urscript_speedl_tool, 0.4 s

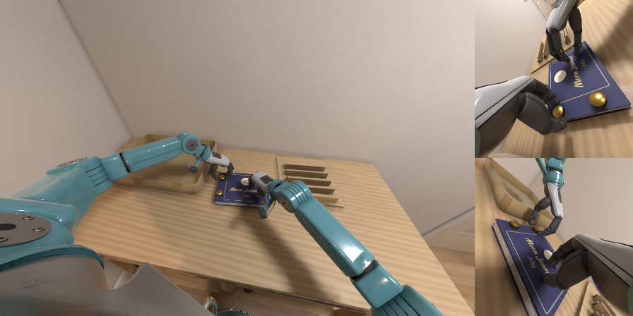R 69 514 384, -13 95 27, -42 -30 86, 20, tips 15 30 124, 21 65 126, 4 65 125. L -68 519 460, -1 100 0, -95 -1 -32, 32, tips 15 -23 124, 24 -70 125, 6 -70 125. Base. Head 28 42. Camera 559, 0 67 75, 100 0 0

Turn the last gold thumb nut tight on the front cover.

speedl(in_tool([0.000, 0.000, 0.000, 0.00, 0.00, 0.00]), a=5) # right
rq_move(160) # right
set_thumb([0.000, 0.001, 0.002]) # right
set_index([0.000, 0.000, 0.000]) # right
set_middle([0.000, 0.000, 0.000]) # right
speedl(in_tool([0.001, -0.001, 0.000, 0.00, 0.00, -1.60]), a=5) # left
rq_move(170) # left
set_thumb([0.000, 0.000, 0.000]) # left
set_index([0.000, 0.000, 0.000]) # left
set_middle([0.000, 0.000, 0.000]) # left
set_base([0.000, 0.000, 0.000])
set_head([0.00, 0.00])
